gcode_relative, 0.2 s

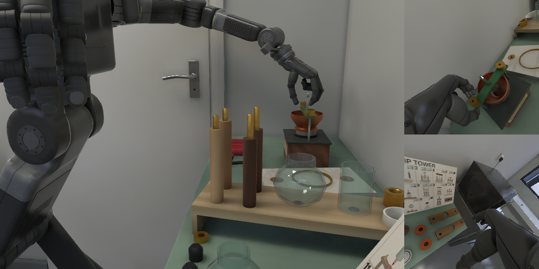R 288 -500 348, 0 0 -100, 50 -87 0, 96, tips 15 -12 123, 21 106 124, 4 106 125, -13 107 122, -28 104 102. L 586 341 186, 5 1 -100, -93 36 -5, 31, tips 14 -24 124, 24 -69 125, 6 -70 125, -10 -41 66, -22 -40 59. Base. Camera 440 -759 377, -15 95 -26, 99 15 -3

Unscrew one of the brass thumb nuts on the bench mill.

T2 G91 G1 X0.4 Y0.8 Z0.4 A0.1 B0.1 C-10.9 S31.6
